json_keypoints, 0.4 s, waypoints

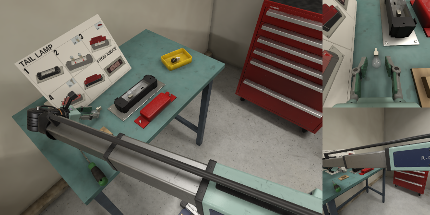R 934 59 23, 1 -78 -62, -100 -1 0, 44. Base. Camera 298 238 733, 46 -43 -78, -74 -67 -7
{"arm": {"points": [932.3, 152.5, 98.2, 965.8, 59.1, 23.5, 901.7, 58.1, 23.5]}, "base": [0.0, 0.0, 0.000]}

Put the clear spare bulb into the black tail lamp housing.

{"arm": {"points": [931.8, 166.5, 76.9, 965.5, 61.1, 20.5, 901.3, 60.1, 20.5]}, "base": [-0.1, 0.0, 0.000]}
